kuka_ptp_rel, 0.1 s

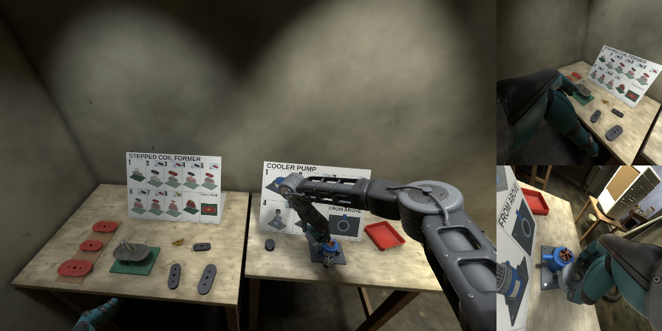R joints 83 59 -110 70 -88 100 -4, 450 -527 112, 1 -1 -100, -96 -27 0, 45, tips 15 15 124, 24 77 125, 6 74 125, -10 44 55. L joints 27 25 -38 139 12 -94 87, 460 38 330, 26 -57 -78, -93 -36 -4, 96, tips 15 12 123, 21 -106 124, 4 -106 125, -13 -107 122. Torso joints 422. Base. Camera 228 -53 799, 62 -48 -62, -61 -79 0

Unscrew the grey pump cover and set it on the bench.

R: PTP_REL {A1 -1.69, A2 -1.86, A3 2.11, A4 -5.27, A5 5.28, A6 0.17, A7 6.76}
R: GRIP(30.0)
